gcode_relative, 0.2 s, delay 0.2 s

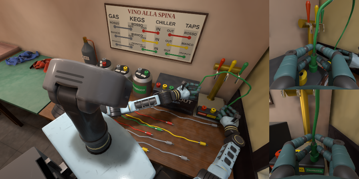R 748 -264 122, 91 41 -1, 41 -91 -3, 4, tips 19 -11 128, 19 9 127, -19 13 129, -19 -13 129. L 680 -71 225, 88 -48 -2, -48 -88 2, 3, tips 19 10 130, 19 -9 130, -19 -14 131, -19 12 131. Base. Camera -13 -181 806, 53 47 -70, 66 -75 -1

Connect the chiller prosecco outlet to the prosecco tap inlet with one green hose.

T1 G91 G1 X-2.4 Y-0.1 Z5.7 A0.0 B0.0 C0.0 S0.0
T2 G91 G1 X-1.9 Y-0.2 Z5.9 A0.0 B0.0 C0.0 S0.0
